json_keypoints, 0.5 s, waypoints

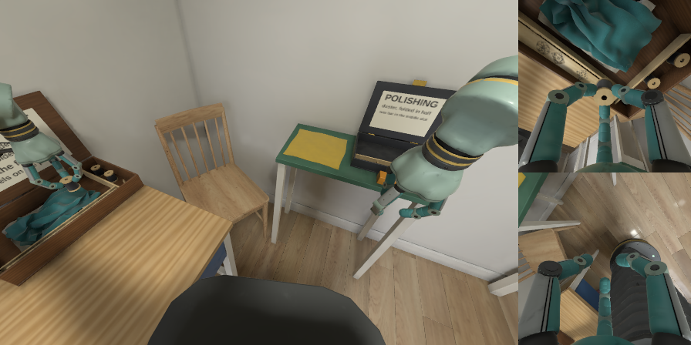R 389 -233 226, 17 0 -98, -98 0 -17, 40, tips 0 -28 147, 24 14 147, -24 14 147. L 449 623 145, 0 0 -100, 64 77 0, 26, tips 0 20 146, 19 -10 146, -18 -11 146. Base. Camera 107 12 549, 73 8 -68, 11 -99 0
{"right": {"points": [367.7, -232.3, 344.3, 418.3, -232.6, 231.3, 358.8, -232.7, 220.8], "thumb": [0.0, -28.4, 146.6], "index": [24.5, 13.8, 146.7], "middle": [-24.1, 14.4, 146.9]}, "left": {"points": [448.7, 623.4, 264.8, 463.5, 640.5, 144.8, 434.3, 605.3, 144.9], "thumb": [0.0, 20.1, 146.0], "index": [18.5, -10.4, 145.8], "middle": [-18.5, -10.6, 145.6]}, "base": [0.0, 0.0, 0.000]}

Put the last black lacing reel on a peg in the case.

{"right": {"points": [368.3, -232.8, 343.9, 419.2, -233.1, 231.1, 359.0, -233.3, 220.4], "thumb": [0.0, -29.0, 146.5], "index": [24.6, 13.8, 146.7], "middle": [-25.3, 14.8, 146.7]}, "left": {"points": [449.1, 623.0, 265.0, 459.2, 634.4, 145.0, 439.5, 610.7, 145.0], "thumb": [0.0, 8.9, 140.9], "index": [3.5, -2.4, 138.8], "middle": [-4.3, -2.9, 138.6]}, "base": [18.8, 26.1, -0.160]}
